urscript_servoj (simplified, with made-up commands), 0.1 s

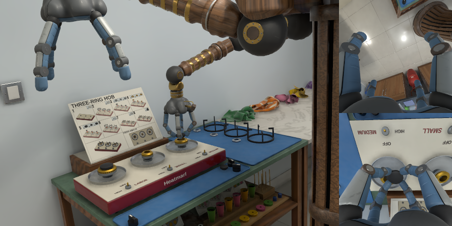R joints 46 83 -108 111 76 -76 44, 607 -177 157, 0 0 -100, 91 41 0, 40, tips 0 -29 178, 30 0 178, 0 31 178, -30 0 178. L joints -6 113 72 116 -118 -96 -25, 359 625 580, 0 0 -100, 0 -100 0, 195, tips 0 110 179, 110 0 179, 0 -110 179, -110 0 179. Torso joints 444. Base. Camera -171 1145 661, 51 -82 -25, -86 -51 -10
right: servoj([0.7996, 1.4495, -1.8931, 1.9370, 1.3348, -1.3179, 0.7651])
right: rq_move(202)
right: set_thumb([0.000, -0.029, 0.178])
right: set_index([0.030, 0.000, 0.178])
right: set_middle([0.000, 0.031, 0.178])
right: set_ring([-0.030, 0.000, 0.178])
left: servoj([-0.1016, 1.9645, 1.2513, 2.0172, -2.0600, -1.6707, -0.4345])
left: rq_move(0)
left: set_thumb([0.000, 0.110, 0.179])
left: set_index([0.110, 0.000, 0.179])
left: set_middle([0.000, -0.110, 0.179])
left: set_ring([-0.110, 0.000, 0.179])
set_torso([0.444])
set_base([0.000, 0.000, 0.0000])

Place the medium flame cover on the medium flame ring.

right: servoj([0.8352, 1.4546, -1.8999, 1.8938, 1.3451, -1.3035, 0.6886])
right: rq_move(222)
right: set_thumb([0.000, -0.021, 0.174])
right: set_index([0.017, 0.000, 0.172])
right: set_middle([0.000, 0.017, 0.172])
right: set_ring([-0.017, 0.000, 0.172])
left: servoj([-0.1014, 1.9653, 1.2500, 2.0152, -2.0611, -1.6716, -0.4337])
set_torso([0.443])
set_base([0.000, 0.000, 0.0001])
